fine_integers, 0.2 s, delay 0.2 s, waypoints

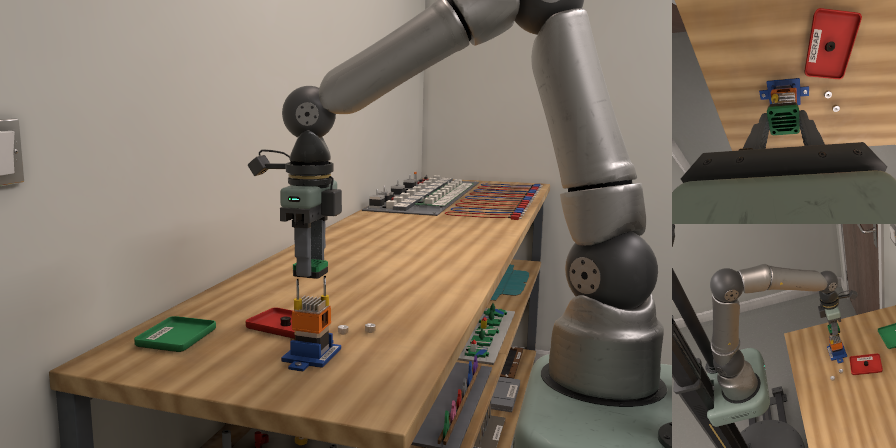R 459 55 146, 0 0 -100, 0 -100 0, 41. Camera 59 998 414, 35 -92 -20, -93 -36 0
45884,5473,14564,-31373,20,51,4106

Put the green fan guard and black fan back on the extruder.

45887,5470,13764,-31430,198,-31,3106
